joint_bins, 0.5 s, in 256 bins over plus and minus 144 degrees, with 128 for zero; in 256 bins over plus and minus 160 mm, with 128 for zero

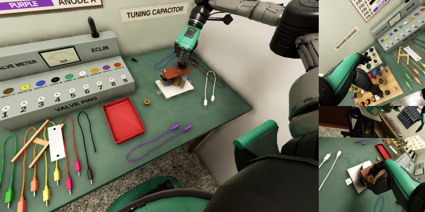R joints 107 54 -113 57 135 -98 -121, 507 -383 905, 0 0 -100, -52 86 -1, 18, tips 15 30 124, 24 62 125, 6 63 125, -10 43 56, -22 42 51. L joints 85 127 -52 140 105 -66 20, 320 378 1071, 0 0 -100, -100 0 0, 96, tips 15 12 123, 21 -106 124, 4 -106 125, -13 -107 122, -28 -104 102. Torso joints 221. Base. Head -28 47. Camera 134 -37 1260, 49 -32 -81, -46 -89 7

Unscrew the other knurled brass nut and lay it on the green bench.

128 123 127 124 123 122 114 59 127 118 130 129 135 130 128 135 130 128 128 128 128 128 128 128 128 128 128 128 128 128 255 128 128 128 128 128 128 128 128 128 128 128 128 128 128 128 128 128 128 128 128 128
